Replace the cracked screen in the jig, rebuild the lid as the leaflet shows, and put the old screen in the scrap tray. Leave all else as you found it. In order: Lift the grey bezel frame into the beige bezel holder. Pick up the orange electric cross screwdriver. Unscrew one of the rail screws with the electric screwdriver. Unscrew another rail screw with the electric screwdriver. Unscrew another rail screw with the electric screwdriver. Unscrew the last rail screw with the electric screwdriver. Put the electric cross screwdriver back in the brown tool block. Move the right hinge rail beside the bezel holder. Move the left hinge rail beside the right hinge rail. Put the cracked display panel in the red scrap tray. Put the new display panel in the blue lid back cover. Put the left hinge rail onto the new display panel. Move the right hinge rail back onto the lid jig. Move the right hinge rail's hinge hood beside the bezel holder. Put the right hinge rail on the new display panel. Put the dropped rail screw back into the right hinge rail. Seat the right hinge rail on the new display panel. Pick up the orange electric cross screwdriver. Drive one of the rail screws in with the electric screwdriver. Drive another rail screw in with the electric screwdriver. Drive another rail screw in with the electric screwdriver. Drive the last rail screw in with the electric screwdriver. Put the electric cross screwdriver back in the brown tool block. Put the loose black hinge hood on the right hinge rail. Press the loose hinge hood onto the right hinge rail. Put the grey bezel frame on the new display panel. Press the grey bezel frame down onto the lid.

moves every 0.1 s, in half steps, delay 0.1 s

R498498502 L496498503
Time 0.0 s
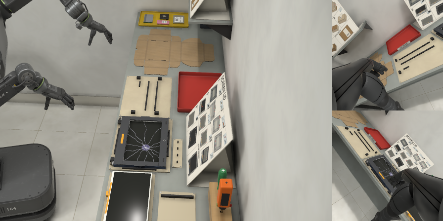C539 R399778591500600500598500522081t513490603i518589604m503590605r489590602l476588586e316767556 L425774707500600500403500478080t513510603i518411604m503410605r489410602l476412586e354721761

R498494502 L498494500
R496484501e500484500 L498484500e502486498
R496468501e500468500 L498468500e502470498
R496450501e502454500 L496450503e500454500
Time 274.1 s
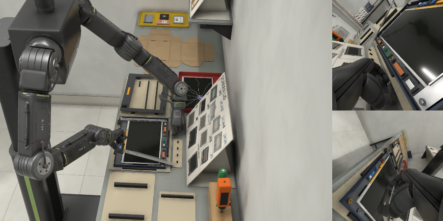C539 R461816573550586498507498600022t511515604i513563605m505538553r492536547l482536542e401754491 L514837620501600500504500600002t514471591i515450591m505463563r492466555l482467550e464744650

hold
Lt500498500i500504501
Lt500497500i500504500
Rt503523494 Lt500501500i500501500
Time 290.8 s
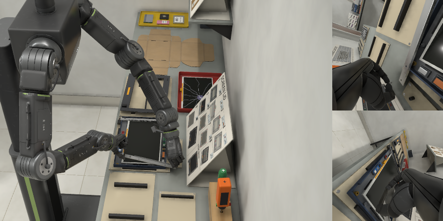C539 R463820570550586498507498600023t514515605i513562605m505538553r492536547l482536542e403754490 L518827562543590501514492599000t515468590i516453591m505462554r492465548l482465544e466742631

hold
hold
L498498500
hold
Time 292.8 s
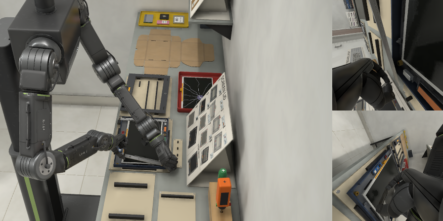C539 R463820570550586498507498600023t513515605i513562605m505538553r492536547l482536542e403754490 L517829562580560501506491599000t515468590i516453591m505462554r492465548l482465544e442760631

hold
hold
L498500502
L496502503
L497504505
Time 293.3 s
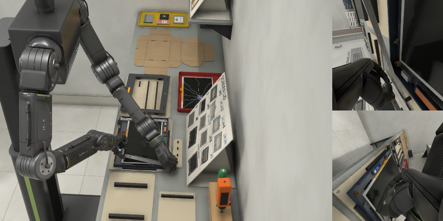C539 R463820570550586498507498600023t513515605i513562605m505538553r492536547l482536542e403754490 L517830562580559501506491599000t515468590i516453591m505462554r492465548l482465544e441760630

L497504505
L496502503
hold
hold
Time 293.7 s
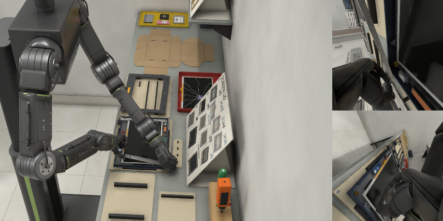C539 R463820570550586498507498600023t513515605i513562605m505538553r492536547l482536542e403754490 L516830562580559501506491599000t515468590i516453591m505462554r492465548l482465544e440760630

hold
L498500502
L496502503t501497500
L496504503
L496504503
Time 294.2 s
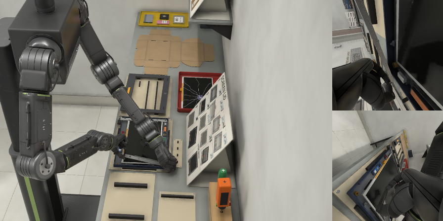C539 R463820570550586498507498600023t513515605i513562605m505538553r492536547l482536542e403754490 L516831562580559501506491599000t515468590i516454591m505462554r492465548l482465544e440760630

L496504503
hold
Le504498501
hold
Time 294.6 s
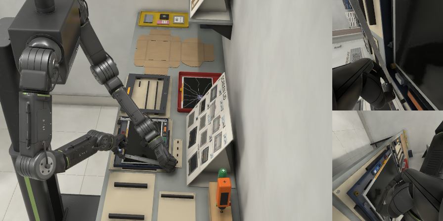C539 R463820570550586498507498600023t513515605i513562605m505538553r492536547l482536542e403754490 L516832563580559501506491599000t515468591i516454591m505462554r492465548l482465544e440760629

L498500502
hold
hold
hold
hold
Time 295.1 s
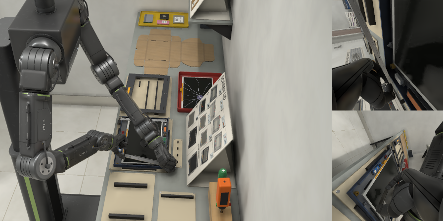C539 R463820570550586498507498600023t513515605i513563605m505538553r492536547l482536542e403754490 L516832563580559501506491599000t515468591i516454591m505462554r492465548l482465544e441760629

hold
Lt501498498
Lt500499499i500502499m500500501r499500501l500500501
Lm500501502l500501502
Lr500500502
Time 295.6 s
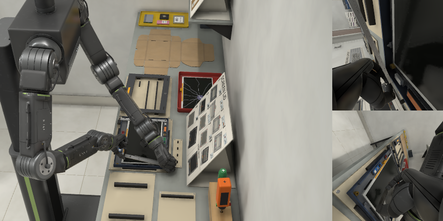C539 R463820570550586498507498600023t513515605i513563605m505538553r492536547l482536542e403754490 L516832563580559501506491599000t515469590i516454591m505463555r491465549l482465544e441760629

L498498502m500500502
hold
hold
Lt500499500i500501500
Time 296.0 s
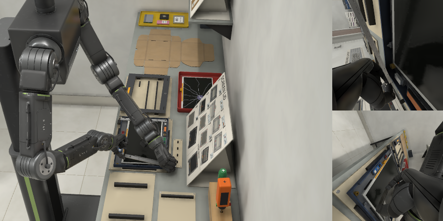C539 R463820570550586498507498600023t513515605i513563605m505538553r492536547l482536542e403754490 L516832563580559501506491599000t515469590i516454591m505463557r492465550l482466546e441760629

Lt499500500i500501500m500500499
Lt500501500i500499500
Lt500502500i500498500
Lt501503500i500497500
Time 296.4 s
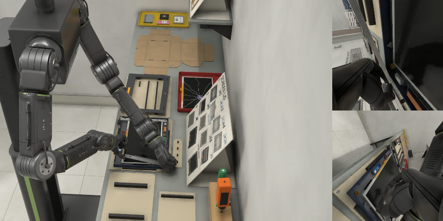C539 R463820570550586498507498600023t513515605i513563605m505538553r492536547l482536542e403754490 L516832563580559501506491599000t515469590i516453591m505463556r492465550l482466546e441760629

Lt500503500i499496500m500500502r500501501l500500501
Lm500501504r500500502
Lt499502500i499497500m500500505r500500502l500500502
Lm500500504r500500502
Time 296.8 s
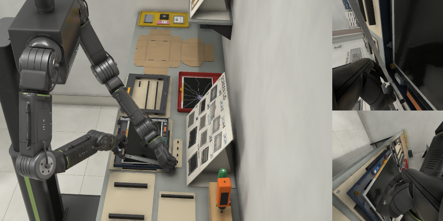C539 R463820570550586498507498600023t513515605i513563605m505538553r492536547l482536542e403754490 L516832563580559501506491599003t515472590i515449591m505464558r492465552l482466546e441760629

Li500499500m500500502
Lm500500502r500500502l500500501
Ll500500501
hold
Lr500501501l501501502
Lr500501501
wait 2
L502486502
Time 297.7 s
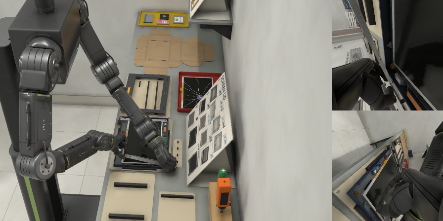C539 R463820570550586498507498600023t513515605i513563605m505538553r492536547l482536542e403754490 L516832563580559501506491599005t514474591i515448592m505463562r492466555l482467550e441760629

L504474501500500502500e519494527
L498462502500500508500e538486548
L489460504499500518500e554476561
L478460504500500531500
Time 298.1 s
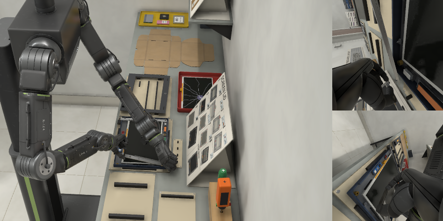C539 R463820570550586498507498600023t513515605i513563605m505538553r492536547l482536542e403753490 L516827563578562501506491599005t514474591i515448592m505463562r492466555l482467550e445758636

L471462508500500541500
L465466509500500545500
L461470507499500547500t500502500i499498500
L458478506499498547500
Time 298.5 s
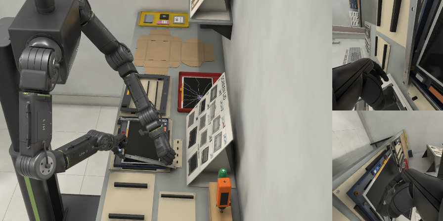C539 R463820570550586498507498600023t513515605i513563605m505538553r492536547l482536542e403754490 L511822563564577501507493599005t514474591i515448592m505463562r492466555l482467550e454753644

L456486506499498547500t500503500i500497500
L458494506499498547500i500498500
L458496504499498547500t500503500i500498500
L460498504499498547500i500498500
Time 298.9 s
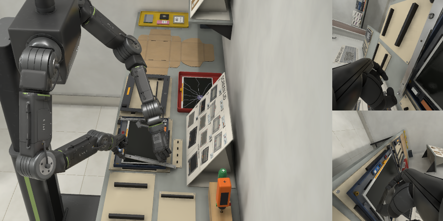C539 R463820570550586498507498600023t513515605i513563605m505538553r492536547l482536542e403754490 L504820564542591501507495600010t514476590i515445592m505463562r492466555l482467550e463746647

L460498502499498547500t500503500i500498500
L460498502498498545500i500498500
L462498501498498543500t500502500i500498500
L466498502497498537500
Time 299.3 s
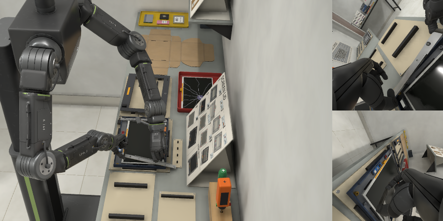C539 R463820570550586498507498600023t513515605i513563605m505538553r492536547l482536542e403754490 L496821565516599501507498600014t514479590i515442592m505463562r492466555l482467550e467741647

L474498501497498529500
L482498501
hold
hold
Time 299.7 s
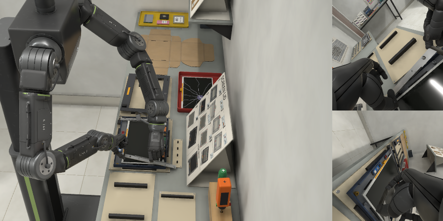C539 R463820570550586498507498600023t513515605i513563605m505538553r492536547l482536542e403754490 L492821564501600500506500600015t514480590i515441592m505463562r492466555l482467550e467741646

hold
L500522502
L500544502
L498554500
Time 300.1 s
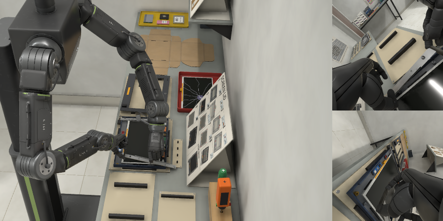C539 R463820570550586498507498600023t513515605i513563605m505538553r492536547l482536542e403753490 L492823565500600500506500600015t514480590i515441592m505463562r492466555l482467550e467741645

L498548500500502500500
L498530500
hold
L498504500
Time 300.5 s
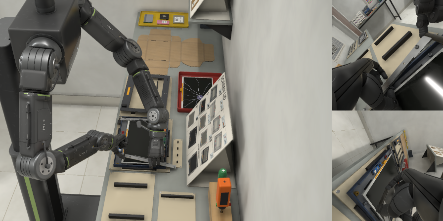C539 R463820570550586498507498600023t513515605i513563605m505538553r492536547l482536542e403754490 L492830564500600500507500600015t514480590i515441592m505463562r492466555l482467550e463746640

Lt500497500i500503500
Lt500495500i500505500
Li500505500
L498498502i500505500
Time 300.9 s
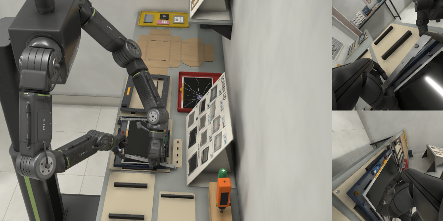C539 R463820570550586498507498600023t513515605i513563605m505538553r492536547l482536542e403754490 L492831564500600500507500600010t514477591i515445592m505463562r492466555l482467550e463746639

Lt500498500
Li500503500
Lt500498500
Lt500501500
Lt501497498i501505497m500500499r500500499l500500499
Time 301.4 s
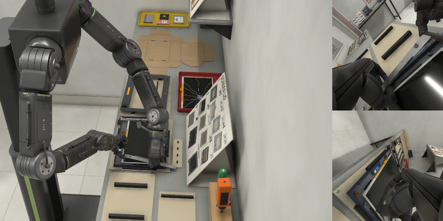C539 R463820570550586498507498600023t513515605i513563605m505538553r492536547l482536542e403754490 L492831565500600500507500600006t514474591i515449592m505463562r492466555l482467550e463746640

Lt501492496i502509495m500500497r500500497l500500498
R498498500 L498496500t501488494i502511493
R498494500 L500488500i501507496m500500497l501500498
R498492500 L500478500t499504502i498493504m500500502r500500502l500500502
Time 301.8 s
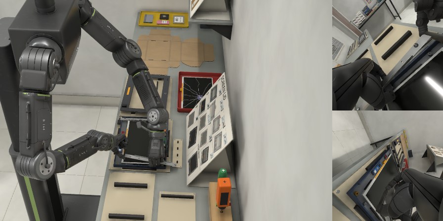C539 R463820570550586498507498600023t513515605i513563605m505538553r492536547l482536542e403754490 L492830564500600500507500600000t515467587i517457587m506463560r492466553l482467548e463746640

R498488502 L500472502r500500502l500500502
R498488502 L500470502t500505503e518482519
L498476502t500503502m500500502r500500501e515486513
Lt500501501e509490506
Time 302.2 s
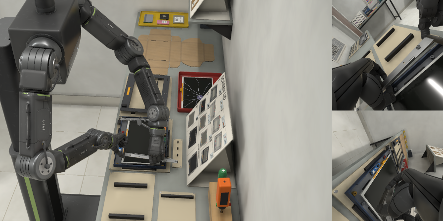C539 R463818570550586498507498600023t513515605i513563605m505538553r492536547l482536542e403753490 L492826564500600500507500600003t515472590i515450591m506463562r492466555l482467550e466743643

Li500499500
L498498502
Lt500499500
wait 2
L498490500
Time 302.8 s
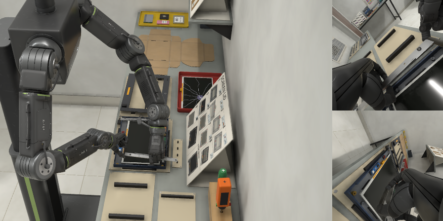C539 R463818570550586498507498600023t513515605i513563605m505538553r492536547l482536542e403753490 L492825564500600500507500600003t515472591i515449591m506464563r492466555l482467550e466743643

L498482500
L498482502
hold
R498498502 L498496502
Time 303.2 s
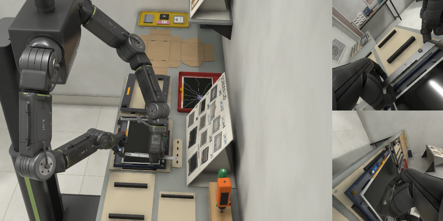C539 R463818570550586498507498600023t513515605i513563605m505538553r492536547l482536542e403753490 L492823564500600500507500600003t514472591i515449591m506464563r492466555l482467550e467742644

hold
hold
R478494502500498508500 L476502502500498508500
R456488502501498518500 L454506505501496516500
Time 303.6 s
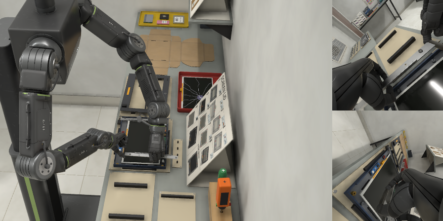C539 R463818570550586498507498600023t513515605i513563605m505538553r492536547l482536542e403753490 L492823564500600500507500600003t515472591i515449591m506464563r492466555l482467550e467742644

R437484502503496526500 L432512507503496526500
R431488501503496528500 L426518506503496528500t500500499
R447504500502496522500 L442526505502496522500
R470520502 L466530502500498512500
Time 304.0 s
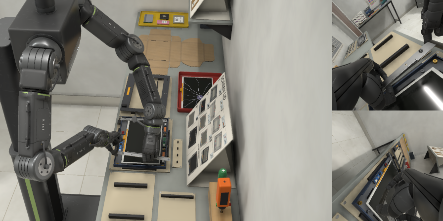C539 R454816570540592500505497600023t513515605i513563605m505538553r492536547l482536542e403751486 L483825565488599501505499600003t514472591i515449591m506464563r492466555l482467550e465744646

R488520502 L484524503
hold
hold
R498500500 L498500502500500500500
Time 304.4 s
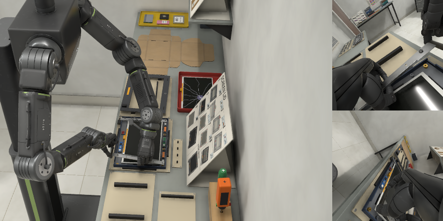C539 R450819570534594501505497600023t513515605i513563605m505538553r492536547l482536542e403750486 L478829565483598501504500600003t514472590i515449591m506464563r492466555l482467550e462747644

hold
R498500500
Lt500500501
hold
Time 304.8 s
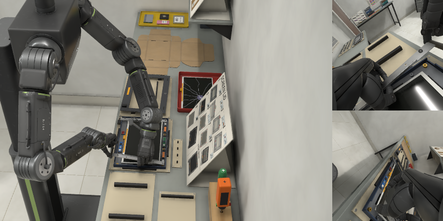C539 R450819570534594501505497600023t513515605i513563605m505538553r492536547l482536542e403750486 L478829565482598501504499600003t514472590i515449591m506464563r492466555l482467550e462747644

hold
R500502500496500501500 L500502500498498500500
R500506500 L502506500496498501500
R500508500496498501500 L500508498
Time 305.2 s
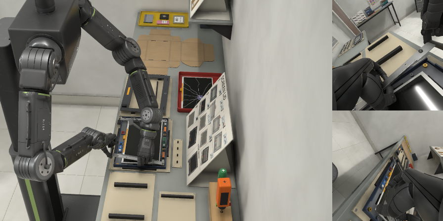C539 R450819570534594500505498600023t513515605i513563605m505538553r492536547l482536542e404751486 L479830565482598501504500600003t514472591i515449591m506464563r492466555l482467550e461747644

R500508500 L500508500t500499499
R500508500 L498508500498500500500
R498508502 L498506502t500503499i499497500
L498504500t500510500i499492500
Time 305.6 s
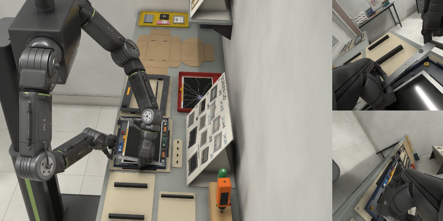C539 R451821570534594499504499600023t513515605i513563605m505538553r492536547l482536542e404751487 L479831565482598499503501600003t515472591i515449591m506464563r492466555l482467550e461748643

Lt500511500
L498500500t499509500
Lt500502500
Lt500499500
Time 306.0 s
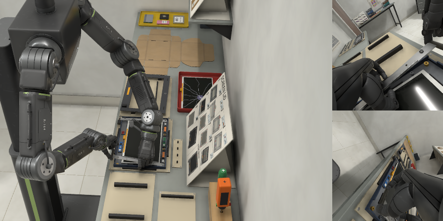C539 R450821570534594499504499600023t513515605i513563605m505538553r492536547l482536542e404751487 L479832565482598499503502600017t514482590i514441591m506464563r492466555l482467550e460748642

R498500500 L498496502t500498500
R498506500499500496500t503523494 L498484502
R496514501499500492500 L498470502t500499500
R494520503498500490500 L498462502e523478522
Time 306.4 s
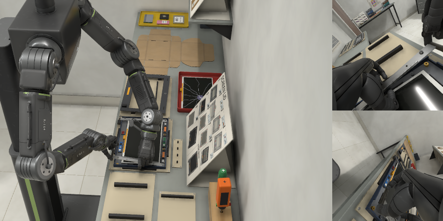C539 R450822570535594499504499600023t513515605i513562605m505538553r492536547l482536542e404751487 L479830565482598499503502600016t514481590i514441591m506464563r492466555l482467550e460748643

R492522501500500488500 L496460503
R492522501500500488500 L496460501
R492522501500500488500 L496464503
R494524501499500486500 L498476500
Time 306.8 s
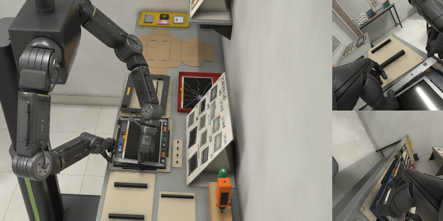C539 R450826570541591499504499600023t514515605i513562605m505538553r492536547l482536542e401753489 L479824565482598499503502600015t514480590i514441591m506464563r492466555l482467550e464745647

R494524501499500486500
R494522501497500486500
R494518501498500490500 L498498502
R496514501499502492500
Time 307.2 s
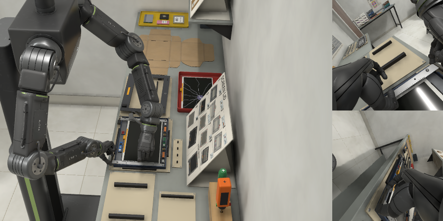C539 R449830570548588499503500600023t514515605i513562605m505538553r492536547l482536542e396754492 L479822565482598499503502600015t514480590i514441591m506464563r492466555l482467550e465743648

R496510501499502494500
R496506501 L498498500
R496502501500500498500t501517496i501484496
Rt500505499i500495499
